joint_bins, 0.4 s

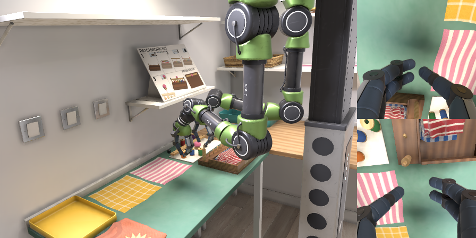R joints -24 -6 112 -16 -69 -156, 464 -81 157, 0 0 -100, -100 -1 0, 38, tips 0 -28 145, 12 27 146, -12 27 146. L joints -23 -6 113 -16 -70 -156, 462 95 157, 0 0 -100, 100 1 0, 5, tips 0 12 145, 12 -10 147, -12 -10 147. Torso joints 735. Base. Camera -275 1072 670, 59 -76 -28, -80 -60 -6

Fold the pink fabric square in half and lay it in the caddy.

129 127 130 129 128 127 77 128 128 128 128 128 128 128 128 128 126 128 129 127 127 129 11 128 128 128 128 128 128 128 128 128 128 144 162 129
